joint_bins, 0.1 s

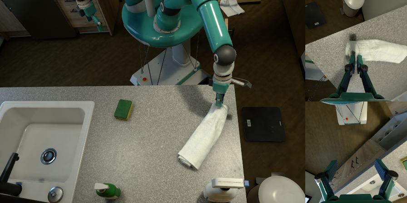R joints -42 36 77 -15 81 46, 435 59 1078, 0 0 -100, 0 100 0, 96. L joints 66 22 73 -3 52 -134, 284 731 958, 18 19 -96, 90 36 24, 4. Torso joints 516. Camera 701 983 1821, -22 -46 -86, -75 64 -15

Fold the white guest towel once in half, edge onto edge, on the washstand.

128 128 128 128 128 128 255 128 115 137 131 125 130 12 128
